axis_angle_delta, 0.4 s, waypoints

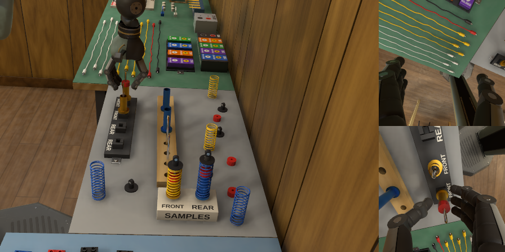R 397 -58 912, -6 3 -100, -89 45 7, 32, tips 0 -26 145, 23 24 147, 0 24 146, -23 24 146. L 445 276 1079, 0 0 -100, 0 -100 0, 126, tips 0 76 145, 23 -74 147, 0 -74 147, -23 -74 147. Base. Camera 153 -1054 1451, 35 76 -55, 93 -37 8

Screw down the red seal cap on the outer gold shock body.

right position: 0.9 0.0 0.0; rotation: 0.01 -0.01 1.00 53.5; gripper: 3.2; thumb: 0.0 0.0 0.0; index: 0.0 0.0 -0.1; middle: 0.0 0.0 0.0; ring: 0.0 0.0 0.0
left position: 0.0 0.0 0.0; rotation: 0.24 -0.97 -0.09 0.1
base: 0.0 0.0 0.0
